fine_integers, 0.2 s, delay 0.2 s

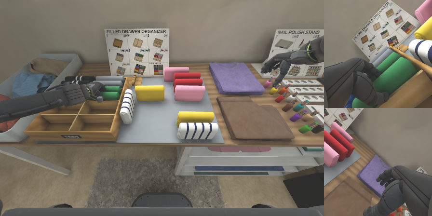R 524 -417 261, 0 0 -100, 100 0 0, 63, tips 12 1 105, 18 77 106, 4 77 106, -10 77 102, -23 78 90. L 581 304 106, 30 1 -95, -95 1 -30, 33, tips 13 -16 104, 18 -62 105, 3 -62 105, -11 -62 102, -23 -58 92. Base. Head 0 50. Camera 129 -1 547, 64 0 -77, 0 -100 0
52418,-41722,26082,22210,22179,-54,6274,1240,138,10455,1790,7685,10552,353,7658,10558,-1032,7725,10210,-2345,7829,9036,58093,30403,10642,-20395,20666,-2990,3334,1290,-1587,10429,1818,-6172,10497,330,-6190,10523,-1068,-6171,10215,-2268,-5818,9159,0,0,0,6,8792

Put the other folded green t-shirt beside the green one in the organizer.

55256,-35540,23928,22035,21805,510,6226,1254,181,10451,1783,7663,10536,356,7673,10559,-1029,7741,10209,-2343,7805,9065,58002,30397,12092,-20398,20673,-2990,3903,1299,-1333,10435,1818,-6521,10513,327,-6512,10537,-1068,-6494,10227,-2267,-6127,9158,-1,-11,0,8,8794
